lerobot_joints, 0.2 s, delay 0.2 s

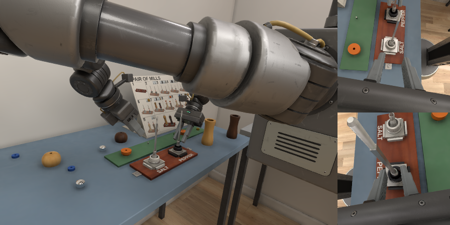R joints 98 21 -120 110 -23 8 -101, 449 16 72, -11 63 -76, 98 17 0, 26. L joints 111 60 -117 119 -43 27 -117, 444 239 159, -5 -64 -76, -100 8 0, 33. Torso joints 730. Camera -19 605 392, 65 -71 -28, -72 -69 9
{"right_j1.pos": 98.0, "right_j2.pos": 20.8, "right_j3.pos": -119.9, "right_j4.pos": 109.7, "right_j5.pos": -22.8, "right_j6.pos": 7.5, "right_j7.pos": -101.5, "right_grip.pos": 24, "left_j1.pos": 111.0, "left_j2.pos": 60.3, "left_j3.pos": -116.7, "left_j4.pos": 118.9, "left_j5.pos": -42.9, "left_j6.pos": 27.4, "left_j7.pos": -117.5, "left_grip.pos": 30, "t1.pos": 730.0}

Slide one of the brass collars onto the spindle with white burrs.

{"right_j1.pos": 103.5, "right_j2.pos": 30.9, "right_j3.pos": -121.0, "right_j4.pos": 111.6, "right_j5.pos": -24.8, "right_j6.pos": 13.5, "right_j7.pos": -102.9, "right_grip.pos": 30, "left_j1.pos": 106.0, "left_j2.pos": 44.8, "left_j3.pos": -118.2, "left_j4.pos": 105.6, "left_j5.pos": -37.9, "left_j6.pos": 32.7, "left_j7.pos": -123.3, "left_grip.pos": 30, "t1.pos": 728.2}
